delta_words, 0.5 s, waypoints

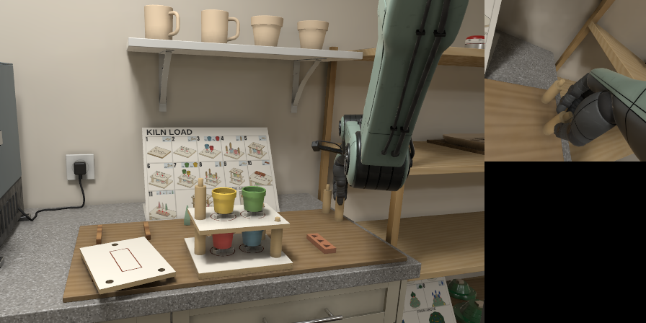R 308 339 1154, 1 100 4, 24 -4 97, 18, tips 19 37 149, 31 73 150, 8 75 150, -14 49 75. Base. Camera 426, 1 20 98, 100 -4 0

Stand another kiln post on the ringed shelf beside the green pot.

R up 8 near 2 ccw 1 close 15t501511497i499494498m499496498r500501495 B500500500
